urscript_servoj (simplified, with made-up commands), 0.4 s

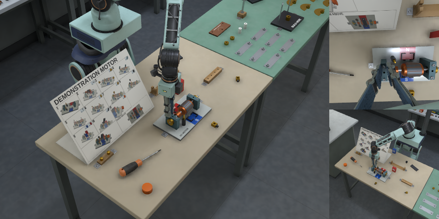R joints -20 58 -53 99 57 54 109, 518 -155 90, 0 0 -100, -23 97 0, 16. Torso joints 413. Base. Camera 1245 -1118 1301, -44 56 -71, 79 62 0
servoj([-0.3415, 1.0201, -0.9320, 1.7283, 0.9987, 0.9485, 1.9025])
rq_move(226)
set_torso([0.413])
set_base([0.000, 0.000, 0.0000])

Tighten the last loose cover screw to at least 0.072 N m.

servoj([-0.2730, 0.9330, -0.8176, 1.7211, 0.8543, 0.8847, 1.2432])
set_base([0.000, 0.000, -0.0001])
